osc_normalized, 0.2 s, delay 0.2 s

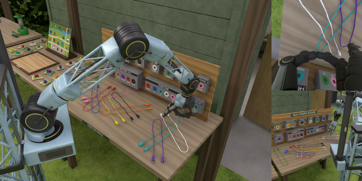R 817 49 94, 6 14 -99, -78 62 4, 0, tips 0 -11 158, 30 105 171, 0 7 161, -30 96 176. Base. Camera 178 -888 985, 29 79 -54, 94 -34 1

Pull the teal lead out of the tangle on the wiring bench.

[-0.022, -0.011, 0.366, 0.010, 0.010, 0.005, 1.00, 0.000, 0.000, 0.000, 0.000, -0.015, 0.003, 0.000, -0.006, -0.004, 0.000, 0.000, 0.000, 0.000, 0.000, 0.000]
